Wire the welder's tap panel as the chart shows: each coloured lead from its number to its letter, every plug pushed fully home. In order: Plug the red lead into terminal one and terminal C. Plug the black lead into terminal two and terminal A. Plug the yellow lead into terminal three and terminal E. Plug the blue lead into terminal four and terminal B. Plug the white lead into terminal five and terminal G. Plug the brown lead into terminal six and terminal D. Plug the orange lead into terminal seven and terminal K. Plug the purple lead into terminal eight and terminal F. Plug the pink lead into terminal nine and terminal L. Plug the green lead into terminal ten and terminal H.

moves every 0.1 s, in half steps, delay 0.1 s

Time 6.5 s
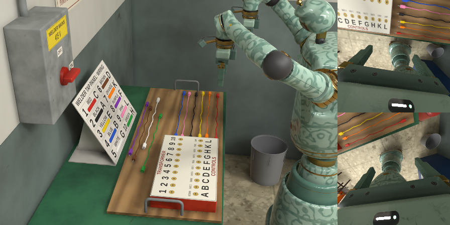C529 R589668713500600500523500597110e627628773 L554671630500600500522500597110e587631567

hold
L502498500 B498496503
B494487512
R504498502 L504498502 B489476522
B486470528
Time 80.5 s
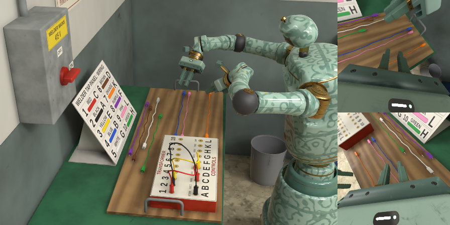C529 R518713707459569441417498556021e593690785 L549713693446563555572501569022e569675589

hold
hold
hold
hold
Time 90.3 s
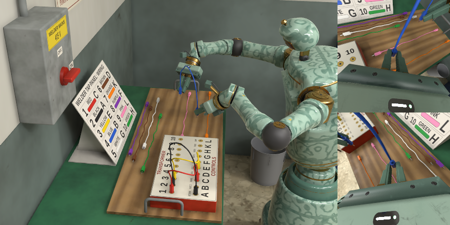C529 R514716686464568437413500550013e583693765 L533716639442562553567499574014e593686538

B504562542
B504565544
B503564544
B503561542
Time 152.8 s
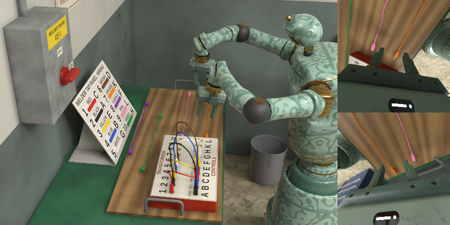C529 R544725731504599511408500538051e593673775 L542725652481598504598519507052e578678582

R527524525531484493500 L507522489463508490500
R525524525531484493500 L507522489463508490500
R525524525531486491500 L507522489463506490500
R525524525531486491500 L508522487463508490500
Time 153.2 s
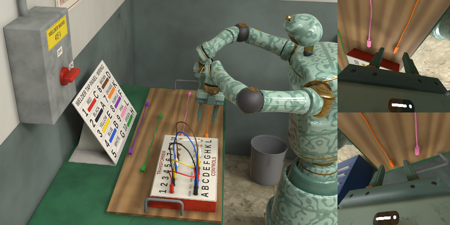C529 R549730737507594534404498526051e592672773 L543730650488597478599512497052e574674593

R525524525529484491500 L507522489463508490500
R524522523527486493500 L507520491467506492500
R516516516521490494500 L505514493476504495500
R511508509513494495500 L505508494484504496500
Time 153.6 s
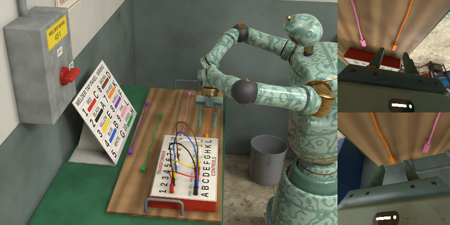C529 R554736742508584554401499516051e591672769 L544735647493588454599503490052e571672605

R508502503506496499500
R504500500 L502500500
L502500500500500500500
hold
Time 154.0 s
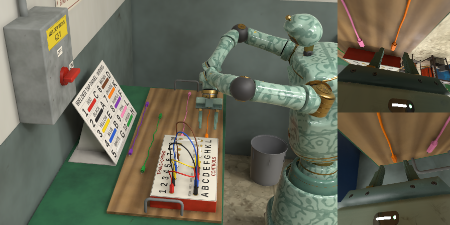C529 R555737743507580560401500512051e590671768 L544736647494585448599500488052e570671609

hold
hold
L500498498
R502500502502500500470 L500500498498500500470
R501506510508500499500 L499506494490500501500
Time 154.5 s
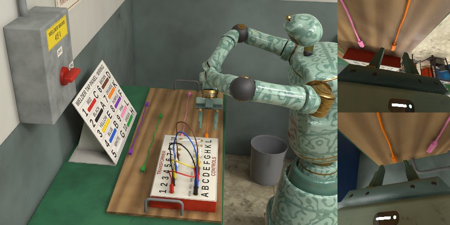C529 R555737743507580559401500512051e590671768 L544736647494585448599500488052e570671609

R500514516516500498500 L497514490484500502500
R500522520518500498500 L498522486484500502500
R502524518516500498500 L498526486484500502500
R503520510 L499522492
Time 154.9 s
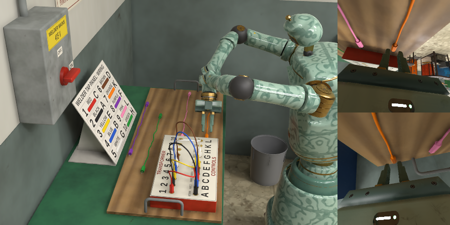C529 R555740746508574567401500512021e589673765 L544739645493580440599500488022e569672612

R502514504504500500500 L500514496
R502506502 L502506498
R502502500
hold
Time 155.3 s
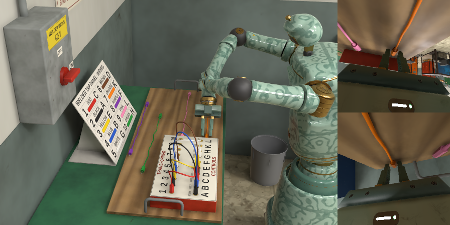C529 R555743748508571570401500512021e588675764 L543743643493577437599500488022e569674614

hold
hold
hold
L500500500
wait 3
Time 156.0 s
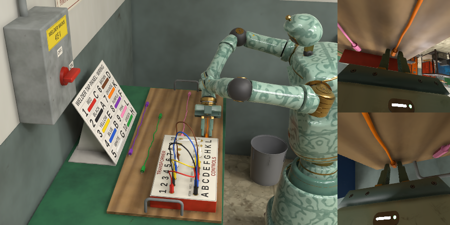C529 R555743748508571570401500512021e588675764 L543743643493577437599500488022e569675614

R500498500500500500478 L502498500498500500478
hold
hold
hold
R502496498498500500500 L502496502504500500500
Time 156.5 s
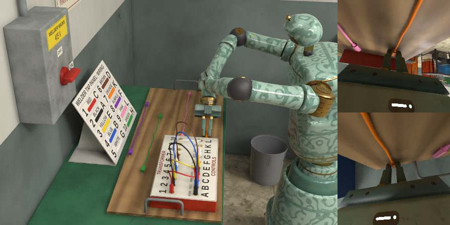C529 R555743748508571570401500512014e588675764 L543743644493576436599499488014e569674615

R500488496492500501500 L502488504508500501500
R499478490484500502500 L501478508516500500500
R500468486475500503500 L502468514527500497500
R496462481469502507500e519496544 L506462521532496500500
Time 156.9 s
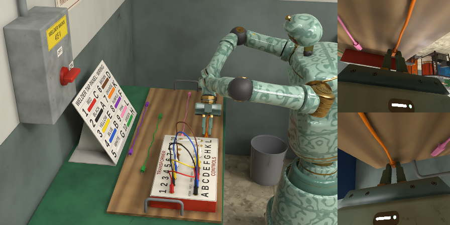C529 R555741747508575566401500512014e589674766 L543741645493580441599500488014e569673612

R488460481465506508500e519498542 L509460527534490504500
R484464480467508510500e516498534 L508462535534486506500
R480464478468508512500 L508464537533484508500
R478466477468508512500 L510466537533484510500
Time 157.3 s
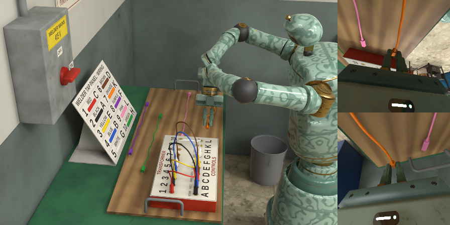C529 R553733743505589546401497516014e593672775 L545733650493592462600505495014e571671603

R476466477466510512500 L510466539535484512500
R478466477466510512500 L510466539535482512500
R479466475468510512500 L508466539533482510500
R479468475468510512500 L510466539533482510500
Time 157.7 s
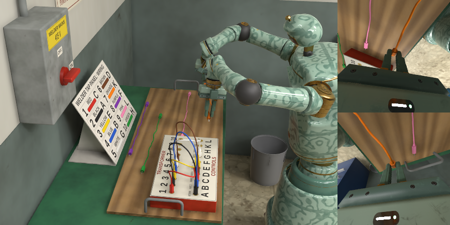C529 R548726738499597523403493524014e596673780 L547726659489598485599513509014e573669597

R477470475468510512500 L510468539533482512500
R477474475468510512500 L509474541533482512500e504514478
R475482473466508512500 L511482544533484510500
R473488473466508512500 L511488546535484510500
